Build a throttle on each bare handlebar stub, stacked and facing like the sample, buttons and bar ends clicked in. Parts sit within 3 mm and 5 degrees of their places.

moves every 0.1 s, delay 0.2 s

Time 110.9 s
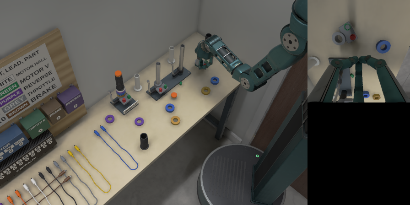C555 R565819530499600499524500403003t500490653i508505652m492505652e605758458

Re500516500
Re500517500
Re499518501
Re499519502
Re499519502
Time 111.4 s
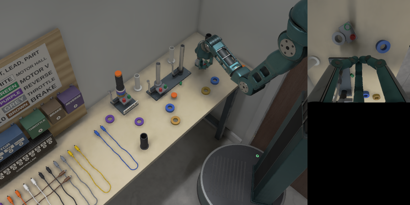C555 R565819530499600500524500403003t500490653i508505652m492505652e605764458

Re498518503
R500500500e498515503
Re499511502
Re499508502
hold
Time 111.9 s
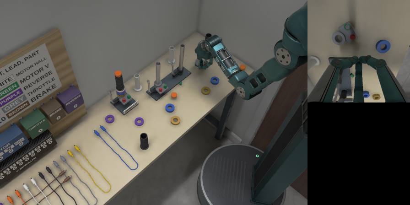C555 R565819530499600499524500403003t500490653i508505652m492505652e604774459

hold
hold
R500501500
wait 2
R499501499
R497501497
R493502493500503500500
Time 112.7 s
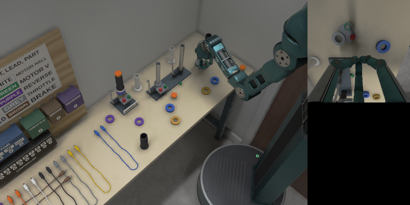C555 R565819530499600499524500403003t500490653i508505652m492505652e604776459

R487503489500506500500t500497500i502501500m498501500
R481505484501511500500t500492500i507504500m493504500
R476506480501516501500t500486500i512507500m488507500
R471508477501520501500t500488500i511507501m489507501
R467508477500522500500
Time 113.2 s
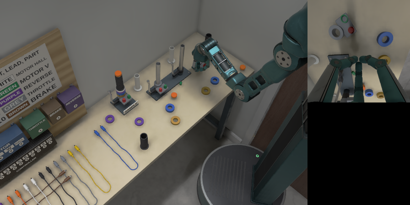C555 R559820526499600500515500401008t500487653i510506652m490506652e602776457

R468508480499522499500i504502500m496502500
R471508483499519499500
R477507487499513499500
R483506491499508500500
R490505495
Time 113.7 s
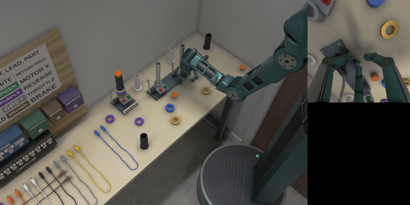C555 R543825515500600501478501403033t500475653i521512652m479512652e592773457

R496504497500501500500
hold
hold
hold
hold
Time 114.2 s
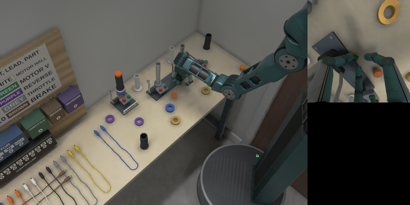C555 R538827512500600500471500404033t500475653i522512652m478512652e587771457

hold
R501501500
R501503500
R501507500
R500511500
R500513500
R500512500t500503500i498499500m502499500
R500508500t500506500i493496500m507496500
